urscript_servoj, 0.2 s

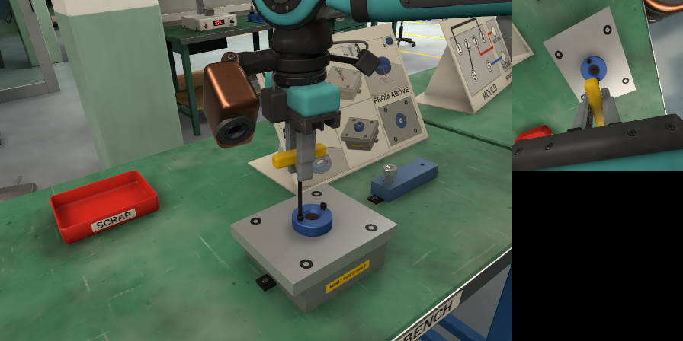R joints -8 4 88 0 87 -51, 696 94 174, 1 0 -100, -86 50 -1, 15. Camera 457 479 422, 56 -68 -48, -79 -60 -7
servoj([-0.1471, 0.0727, 1.5420, -0.0011, 1.5176, -0.8969])
rq_move(220)

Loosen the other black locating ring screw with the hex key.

servoj([-0.1478, 0.0753, 1.5412, -0.0056, 1.5204, -1.5068])
rq_move(254)
